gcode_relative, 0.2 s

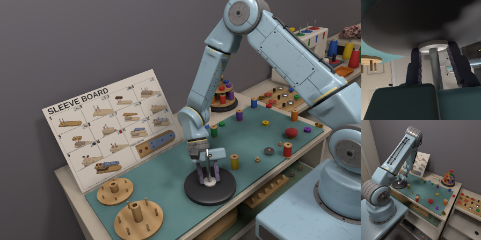R 385 207 42, -50 30 -82, -50 -86 -1, 36. Camera -135 595 645, 72 -47 -51, -60 -79 -12

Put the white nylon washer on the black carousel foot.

G91 G1 X0.0 Y0.0 Z0.0 A0.0 B0.0 C0.0 S51.3
